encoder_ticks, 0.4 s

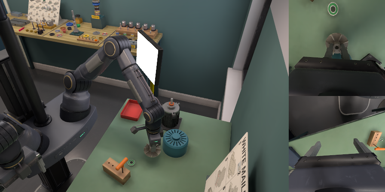R joints 2 -6 0 117 -22 70 5, 318 -289 1081, 0 0 -100, 0 100 0, 110. L joints -9 46 -7 89 -21 49 61, 524 175 900, -1 1 -100, -67 74 1, 25. Torso joints 547. Camera 841 -414 1751, -41 66 -63, 85 52 0
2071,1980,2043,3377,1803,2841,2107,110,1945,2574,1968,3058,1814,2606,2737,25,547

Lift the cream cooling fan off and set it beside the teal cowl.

2071,1979,2043,3377,1803,2841,2107,110,1952,2639,1960,3057,1812,2537,2754,0,547
